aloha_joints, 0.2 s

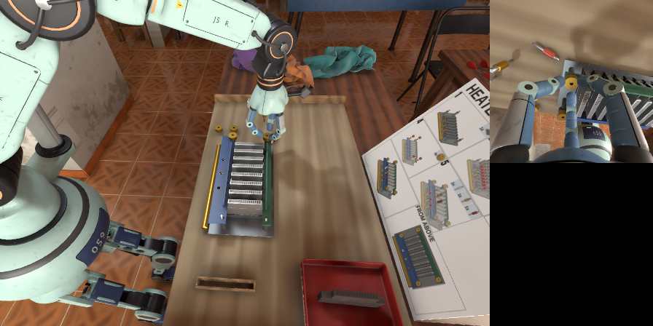R joints -26 32 77 -5 62 137, 508 246 101, 0 0 -100, -33 -95 0, 23, tips 0 -20 147, 17 10 146, -17 10 146. Torso joints 217. Base. Camera 488 -250 566, -6 63 -77, 100 5 -3
[-0.446, 0.557, 1.349, -0.085, 1.076, 2.383, 0.16, 0.000, -0.020, 0.147, 0.017, 0.010, 0.146, -0.017, 0.010, 0.146, 0.217, 0.000, 0.000, 0.000]

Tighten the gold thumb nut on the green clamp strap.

[-0.445, 0.558, 1.349, -0.084, 1.076, 1.902, 0.18, 0.000, -0.020, 0.147, 0.018, 0.010, 0.146, -0.018, 0.010, 0.146, 0.217, 0.000, 0.000, 0.000]
